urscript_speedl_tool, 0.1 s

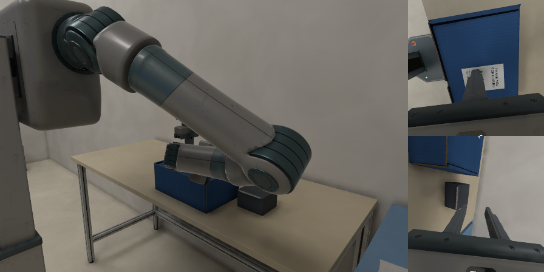R 93 323 898, 65 37 67, 26 -93 26, 49. L -64 383 1137, 0 100 0, 70 0 72, 0. Base. Camera 528, 0 23 97, 100 0 0

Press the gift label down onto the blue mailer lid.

speedl(in_tool([0.000, 0.000, 0.000, 0.00, 0.00, 0.00]), a=5) # right
rq_move(157) # right
speedl(in_tool([0.003, -0.051, 0.012, 0.00, 0.00, 0.00]), a=5) # left
rq_move(255) # left
set_base([0.000, 0.000, 0.00])
